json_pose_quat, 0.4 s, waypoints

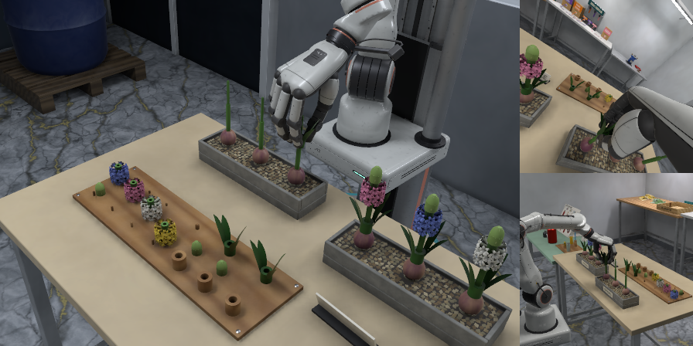R 488 157 173, 11 -2 -99, 99 -10 11, 12, tips 22 49 176, 30 82 178, 6 83 178, -18 77 173, -39 79 155. Base. Camera 1207 818 764, -55 -60 -58, -75 66 3
{"arm": {"position": [0.488, 0.157, 0.173], "rotation": [0.042, 0.739, 0.671, 0.033], "gripper": 0.012, "thumb": [0.022, 0.049, 0.176], "index": [0.030, 0.082, 0.178], "middle": [0.006, 0.083, 0.178], "ring": [-0.018, 0.077, 0.173], "little": [-0.039, 0.079, 0.155]}, "base": [0.000, 0.000, 0.000]}

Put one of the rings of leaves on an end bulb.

{"arm": {"position": [0.488, 0.157, 0.123], "gripper": 0.000, "thumb": [0.023, 0.054, 0.175], "index": [0.029, 0.078, 0.177], "middle": [0.006, 0.080, 0.177]}}
